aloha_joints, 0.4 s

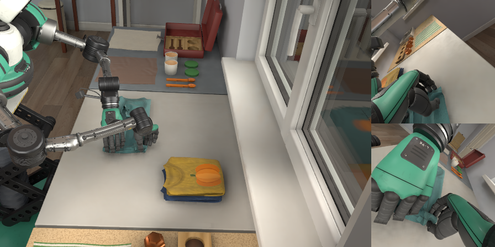R joints 73 45 -64 81 102 -71 -60, 561 -156 16, 0 1 -100, 7 100 1, 19, tips 16 33 122, 21 65 124, 4 68 124, -12 65 122, -28 67 109. L joints 78 13 -80 92 69 -58 -4, 444 -160 17, 1 0 -100, -17 99 0, 21, tips 15 -31 123, 21 -67 125, 4 -68 124, -13 -66 122, -28 -68 109. Torso joints 177. Base. Camera 649 -1189 870, 5 81 -58, 100 -2 6
[1.370, 0.222, -1.400, 1.613, 1.207, -1.013, -0.070, 0.22, 0.015, -0.031, 0.123, 0.021, -0.067, 0.125, 0.004, -0.068, 0.124, -0.013, -0.066, 0.122, -0.028, -0.068, 0.109, 1.280, 0.789, -1.114, 1.416, 1.775, -1.232, -1.047, 0.19, 0.016, 0.033, 0.122, 0.021, 0.065, 0.124, 0.004, 0.068, 0.124, -0.012, 0.065, 0.122, -0.028, 0.067, 0.109, 0.177, 0.000, 0.000, 0.000]

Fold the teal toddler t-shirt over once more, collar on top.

[1.367, 0.234, -1.402, 1.621, 1.208, -1.018, -0.072, 0.04, 0.017, -0.043, 0.120, 0.021, -0.059, 0.123, 0.004, -0.063, 0.124, -0.013, -0.062, 0.122, -0.028, -0.065, 0.109, 1.281, 0.776, -1.116, 1.408, 1.769, -1.230, -1.043, 0.00, 0.017, 0.042, 0.120, 0.020, 0.057, 0.123, 0.004, 0.063, 0.124, -0.012, 0.062, 0.122, -0.028, 0.064, 0.109, 0.177, 0.000, 0.000, 0.000]
